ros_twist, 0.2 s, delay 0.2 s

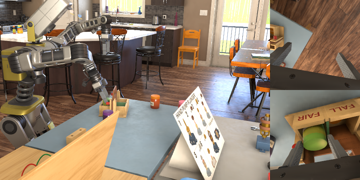R 420 52 85, 46 2 -89, -4 100 0, 60. L 350 390 304, 0 0 -100, 0 100 0, 110. Base. Camera 744 -1573 629, -9 95 -28, 99 11 2

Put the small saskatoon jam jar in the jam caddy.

right_twist: {linear: {x: 0.000, y: 0.001, z: 0.054}, angular: {x: 0.00, y: 0.00, z: 0.00}}
right_gripper: {position: 0.058}
left_twist: {linear: {x: 0.000, y: 0.000, z: 0.000}, angular: {x: 0.00, y: 0.00, z: 0.00}}
left_gripper: {position: 0.110}
cmd_vel: {linear: {x: 0.000, y: 0.000}, angular: {z: 0.00}}
